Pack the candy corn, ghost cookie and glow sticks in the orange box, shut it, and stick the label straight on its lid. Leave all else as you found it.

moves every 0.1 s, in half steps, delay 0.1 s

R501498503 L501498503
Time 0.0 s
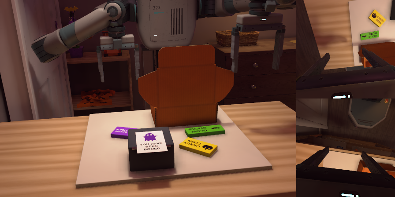C520 R466584545500600500599500512128e391552564 L582565492500600500401500488128e630509562

B501503496
B502512484
B504524468
B507535453
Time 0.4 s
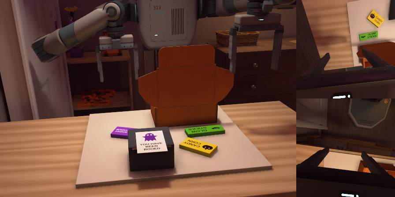C520 R464584547500600500600500509128e391552566 L579564490500600500400500491128e630509560

B509543441
B511549433
B511552429
B511552429
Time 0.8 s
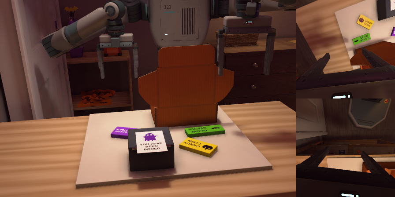C520 R464584557500600500599500489128e396552592 L565565478500600500401500511128e627509535

B511548433
B510542441
B507533453
B504523468
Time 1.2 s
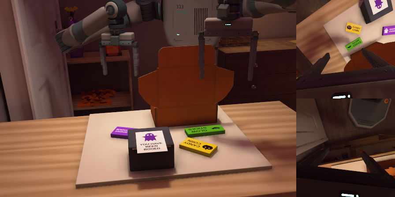C520 R465584565500600500596500473128e401552609 L551565471500600500404500527128e623509518

B502512484
hold
hold
hold
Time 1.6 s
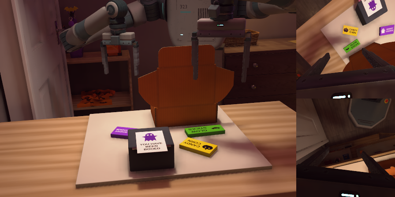C520 R465584567500600500595500469128e405552616 L547564470500600500405500531128e620509512

hold
hold
L488526487496506503496
L473556473493512505500
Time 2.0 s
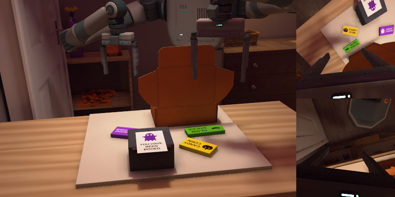C520 R465584567500600500595500469128e405552616 L547565469500600500405500532124e620509512

L457590456487520509500
L448606447481526511500
L445616444479528512500
L446616446479530512500e467568499
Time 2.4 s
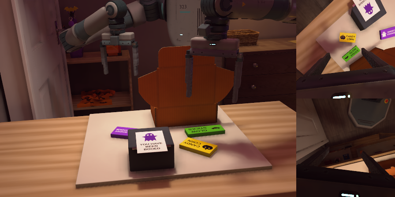C520 R464584567500600500595500469128e405552616 L538582461494599492410498544124e615520511

L452612453479528512500e475564501
L461602462479526510500
L476584477483518507500
L487562487
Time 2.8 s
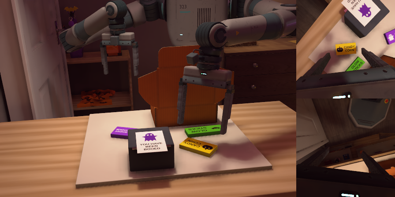C520 R464584567500600500595500469128e405552616 L531601454487598483418499558124e612530511

L496536496495504502500
hold
hold
hold
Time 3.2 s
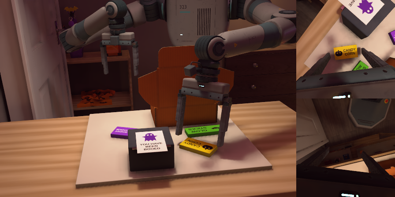C520 R464584567500600500595500469128e405552616 L530605453486597481419500559124e612533512

hold
hold
hold
L503496504
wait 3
L504520502
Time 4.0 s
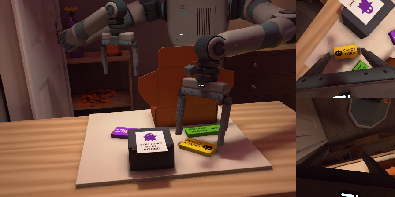C520 R464584567500600500595500469128e405552616 L530605453486597481419500559124e612533512

L504540502
L504542502
hold
hold
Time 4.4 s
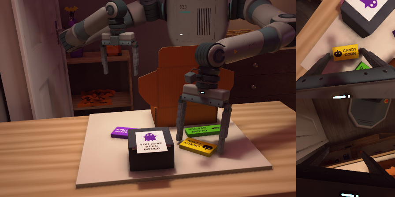C520 R464584567500600500595500469128e405552616 L530611453486597481419500559124e612536512

L501498503
hold
hold
R502498501500500500486 L502498501499500502470
hold
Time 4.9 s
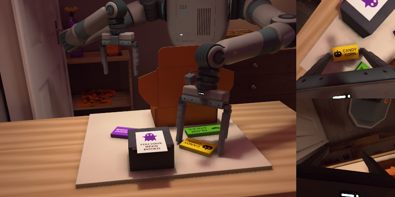C520 R464584567500600500595500469123e405552616 L530611453486597481419500559124e612536512

hold
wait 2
L501498503500500500495
R503500481e501488489 L504478504
R501506445e503466472 L510442507
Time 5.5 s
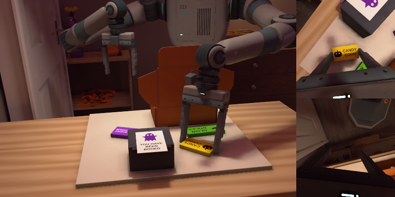C520 R464584567500600500595500469114e405552616 L530611453485597480419500559098e612536512

R497506404e505438453 L525402513500498500500
R492504373e512418437 L546378523500494500500
R487498357e519402427 L567370536503490499500
R484492349e529406420 L582370546503490499500
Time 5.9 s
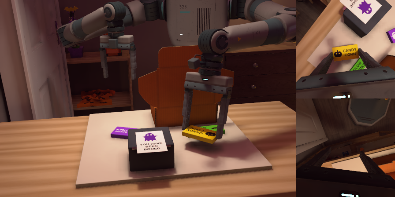C520 R464586554500600501595500469114e405543609 L534598455486597480418500558098e617529511

R483486346e543432414 L590374552503488499500
R484482344e558460406 L595380556503486499500
R490484345497498501500e568476404 L597386562503486499500
R495490345 L597390564503484499500
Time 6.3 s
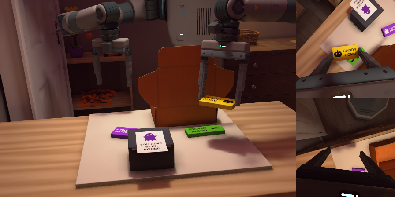C520 R460584524501600502595500469114e414529591 L550574464487597479414500551098e638515514

R501504346 L599392570503482499500e589448531
R507516347 L597394575503480499500e581444534
R522536357 L588402589503474499500
R545554370495498502500 L570416606503466499500
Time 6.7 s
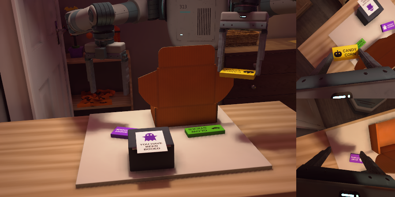C520 R460584501501600502595500470114e426528578 L564559474489597478410500543098e650508518

R564570400 L541446623503458499500
R576582433 L506486635503454499500
R564584465 L477526636503452499500e473486491
R543576486 L452556631501454498500
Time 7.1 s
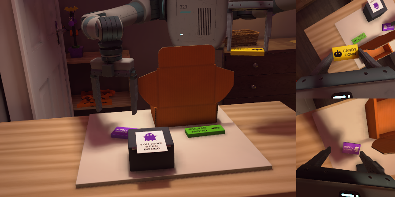C520 R471597482500600501596500470114e448533563 L573549495495597476402499519098e657502522

R520554496 L434574610501462498500
R508530502 L411588583501470498500
R504510502 L394596554502480501500
L384598531502486501500
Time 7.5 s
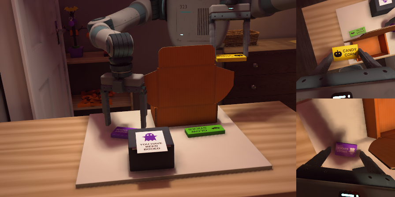C520 R475606480500600500596500470114e450537562 L561562512501597476400501496098e641504516

L379598513499492502500
L380600503499494502500
L387606497e385566485
Re508504497 L396614493e394570492
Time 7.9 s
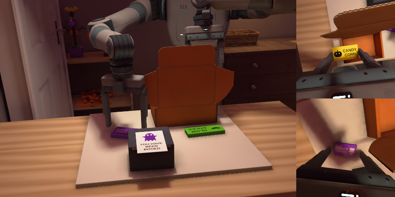C520 R475606480500600500596500471114e449537562 L541579515503597477400501491098e619514512

Re508506497 L412620492e414574497
L435624492e436580502
L460612495e462574504
L480590499e478560504
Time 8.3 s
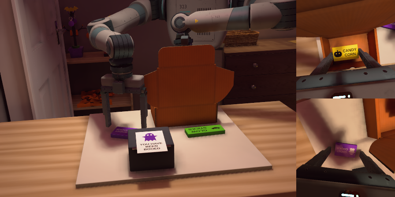C520 R475606480500600500596500471114e449537562 L526600513503597477400501490098e606526511

L496560500
L501532503
hold
hold
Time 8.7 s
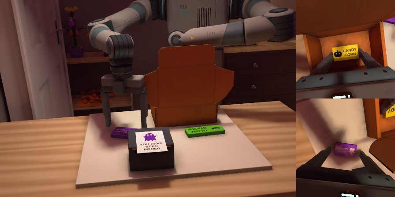C520 R475606480500600500596500471114e449537562 L525610513502597476400500491098e605531512

hold
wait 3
R502496505
hold
hold
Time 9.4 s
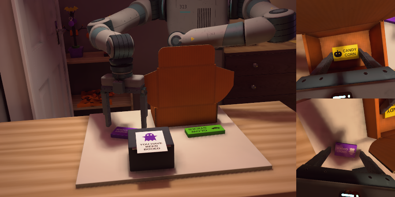C520 R475606480500600500596500471114e449537562 L525610513502597476400500491098e605531512

hold
hold
R502522501
R502542501500498500500
R502542501
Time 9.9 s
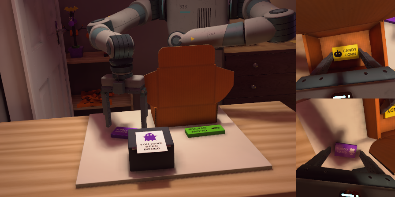C520 R475609480500600500596500471114e450539562 L525610513502597476400500491098e605531512

R502522501
hold
hold
hold
R501498503500500500470 L500498500500498500514
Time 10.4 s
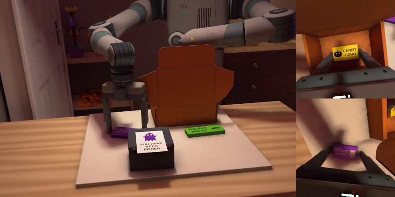C520 R475612480500600500596500471114e450540562 L525610513502597476400500491098e605531512

hold
hold
R501498503 L501498503
R498478504 L503478504
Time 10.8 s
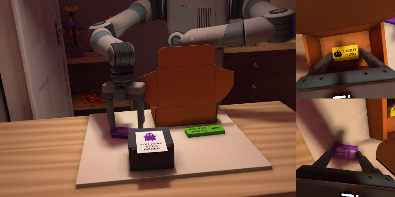C520 R475612480500600500596500471087e450540562 L525610513502597476401500490112e605531512

R494442504 L505444503500502500500
R479402510500498500500 L515406501500504500500
R462376519500494500500 L531378500501510498500
R445368530500488500500 L551368501502516496500e555414498
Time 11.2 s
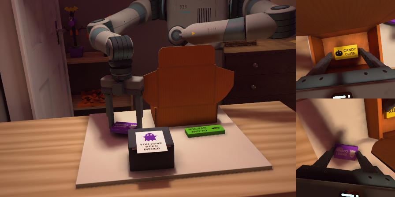C520 R473602481500600500596500472087e447533563 L526600513502597476400500491112e608524511

R436368544500486500500 L568368498503522495500
R449376562500482500500 L579374495505528494500
R478384583500480500500 L585378491506534492500
R523408597502478501500 L587382483509542491500
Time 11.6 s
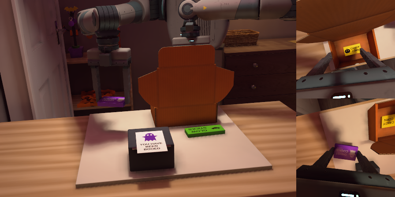C520 R463580488500600499598500480087e435523570 L537578512501597478400502505112e622510512

R568440601502480501500 L585386478510548489500
R605480590503482499500e485476513 L580390471510554489500e551470514
R628512571503486499500 L574396463512560490500e565456522
R639536552503486499500 L568404454512566490500
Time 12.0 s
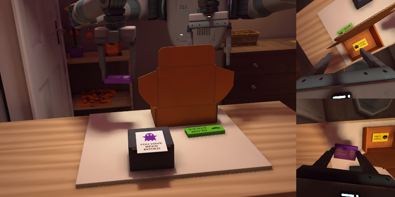C520 R472571503499600499600500491087e429520575 L550561509501598482405507529112e633503514

R648550539503486499500 L566414444512570490500
R649554528503486499500 L564432431511570492500e541466521
R646556522501486498500 L564454418511570492500e535480515
R639566518501486498500 L561490405510564494500e525500508
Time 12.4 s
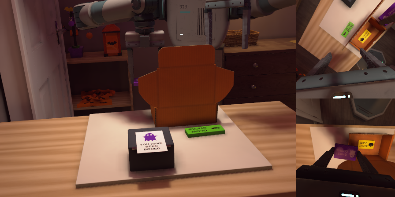C520 R496578510499600500600501499087e436522569 L561546499501599489424508565112e643497518

R631578516501486498500 L553530399509556496500e511528496
R610592513501488498500 L534570401506544496500
R580604509500490500500 L508600412504536497500
R548600506498494499500 L477618430501530498500
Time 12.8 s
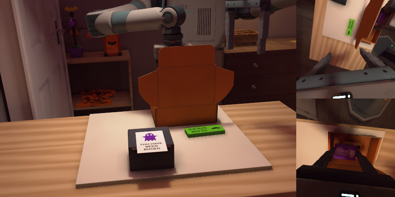C520 R520593512499600501600501508087e452532560 L571551480500600496453503588112e645502518

R522584504498496499500 L447624453501526498500
R506556505 L427624472500524500500
R501530503 L414622488502522501500e419560475
L409622499502522501500e419568479
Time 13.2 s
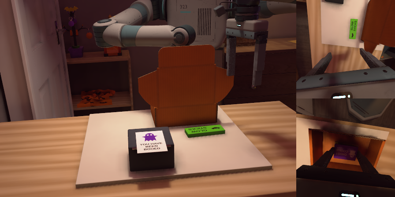C520 R525607513499600500599501510087e455539560 L563571472500600498467502595112e635513514

R499500502 L406620504500520500500e412574483
L411616509500520500500
L420614512500516500500
L439596510502512501500
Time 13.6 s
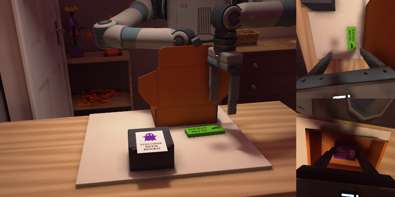C520 R525608513499600500599501510087e455540560 L549590472500600500478500597112e625522512

L464578509499508502500
L484552505499504502500
L496528504
hold
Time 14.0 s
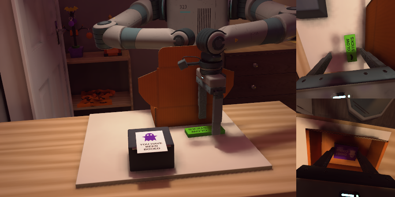C520 R525608513500600500599500510087e455540560 L541605473500600500484500599112e617531512

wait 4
L499496502
hold
L496496503
hold
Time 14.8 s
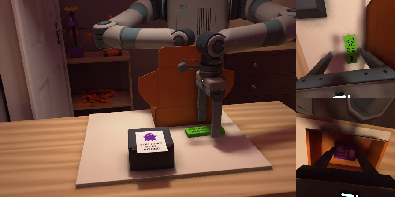C520 R525608513500600500599500510087e454540560 L541606473500600500484500599112e617531512

hold
hold
L501522503
L501542503
R499498502 L501542503
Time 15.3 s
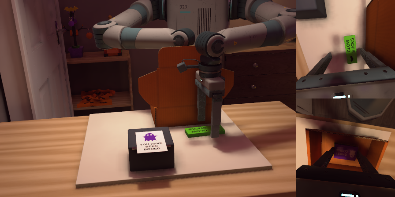C520 R525608513500600500599500510087e455540560 L541607473500600500484500599112e617533512

hold
L499506502
hold
hold
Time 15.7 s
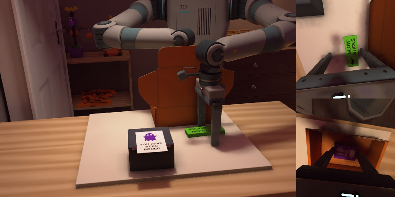C520 R525608513500600500599500510087e454540560 L541612473500600500484500599112e616535512

R499498502500500500515 L501498503500502500460
L501498503500502500460
L501496503500500500460
L499496502500500500461
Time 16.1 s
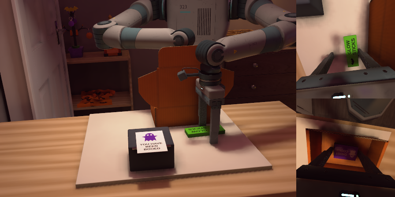C520 R525608513500600500599500510102e454540560 L541612473500600500484500599070e617535512

hold
hold
hold
L500498504498500499496
R498478504500502500500 L499478502e490486497
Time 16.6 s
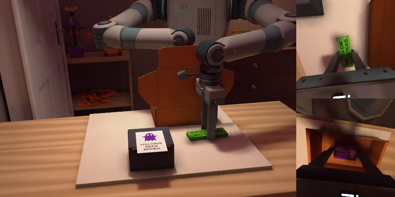C520 R525608513500600500599500510102e454540560 L541612473500600500484500599044e616535512

R496444504500506500500 L496442498e493462496
R483410507500518500500 L488398492
R463394515499536502500 L480368490
R439394519499554502500 L473352487
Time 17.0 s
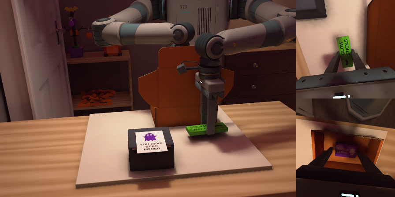C520 R524601513499600500600500507102e453536560 L540605472500600500484500599044e616530511

R420408521499566502500 L469348487
R402422513499568502500 L466348487500502500500e443418503
R386436503501566503500 L465348489
R377444492501560503500 L462346490500502500500
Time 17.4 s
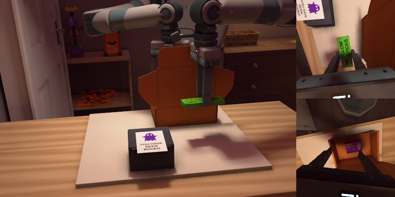C520 R509583516498600500595502467102e441525566 L535576469500600500485500599044e608513512

R369450481500554504500 L462346495
R369450472498550504500 L459348502
R370448469498552504500e454440538 L455350509500502500500e415414531
R378444461496558503500e467440530 L451356527
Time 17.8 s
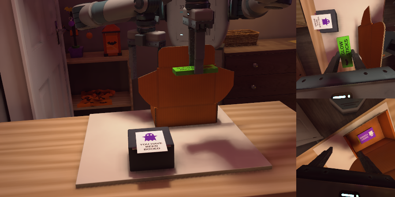C520 R487574512497600501579503439102e431519574 L528550468500600500485499599044e596499515

R389444453496564504500e484442519 L445366546
R400450441496568504500e504466500 L442394576498502499500
R405458426497568505500 L441434605e473446527
R412464418496564504500 L448480626500502500500
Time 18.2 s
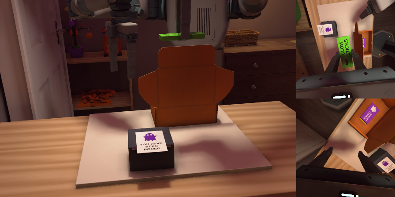C520 R468566503495600500551503414102e429511575 L518529476500600500487500599044e587486521

R421472416496558504500 L456520637502502501500
R434478427496548504500 L468552636
R449484441496536504500 L476576633e520534483
R466490461496524503500 L487594623502502501500
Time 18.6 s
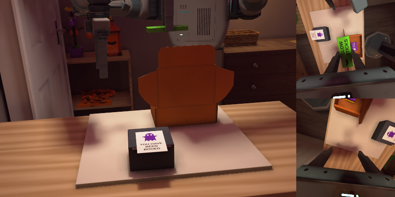C520 R454561490494600501519502402102e437508570 L510532499500600499488501599044e591487520

L497610613
R496496494 L512624591
L526636564504502500500e530576475
R503498499499500502500 L539644538
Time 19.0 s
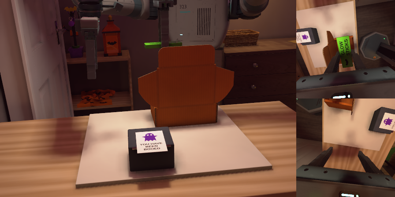C520 R451560486494600501511501401102e439507568 L510551516500600499488501599044e595496516

L548646515
R504498502 L552646499
L553644488e549602482
L549640482e547600488
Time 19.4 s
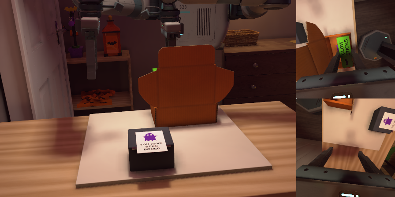C520 R451560486493600500511501401102e439507568 L517576519500600500489500599044e603511512

L543630481
L532614485
L520588492
L508558497
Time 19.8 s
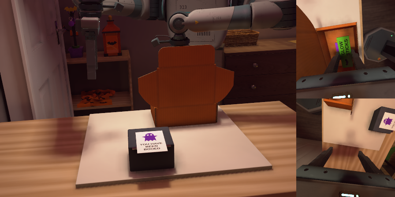C520 R451560486493600500511501401102e439507568 L524598515500600501489499599044e609525511

L502530501
hold
hold
hold
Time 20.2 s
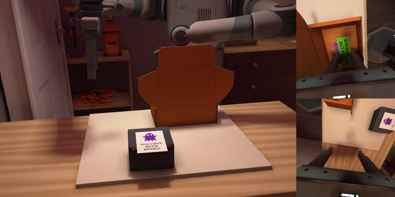C520 R451560486493600500511501401102e439507568 L524604515500600500489500599044e609527511

hold
hold
R504498502
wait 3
R503498504500500500460 L501498503499500502510
R503498504500500500460
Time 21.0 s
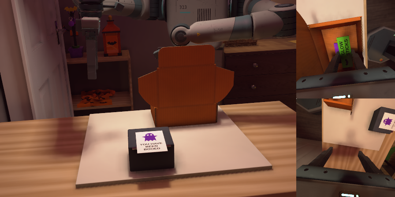C520 R451560486493600500511501401102e440507568 L524604515500600500489500599044e609527511

R503498504500500500460
R501498503500500500468
hold
hold
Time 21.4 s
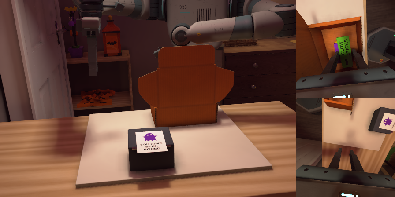C520 R451560486493600501511501401030e440507568 L524604515499600500489500599054e609527511

R507498504 L502492501
R539498506 L505462503
R578498510 L511426505499500497500
R618498514 L525392513500502496500
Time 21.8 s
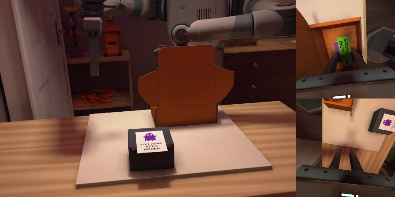C520 R454561486493600501511501401030e440507568 L525601515500600500489500599054e609527511

R640496519 L545376522501502494500e524426501
R645498519 L563372527502500492500e538420504
R637498517 L576374531503500490500e546418507
R614500514 L587382528504500488500
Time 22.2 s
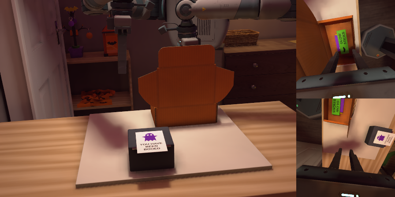C520 R477560488493600500511501401030e445507565 L532581519503600500490500599054e614515511

R586498512 L595386521503502486500
R552498508 L600392497504500484500
L598398473504500484500e563422522
L590416440504500487500e559426525
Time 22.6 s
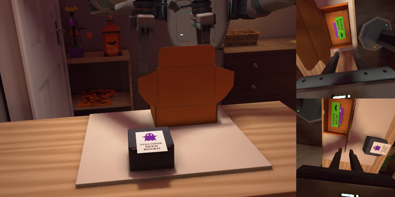C520 R491560490493600501511501401030e452507561 L550560519511599502490499600054e627499514

L579440419503500490500e549428527
L557486408502500492500e529470514
L539526410e511506501
L522546426
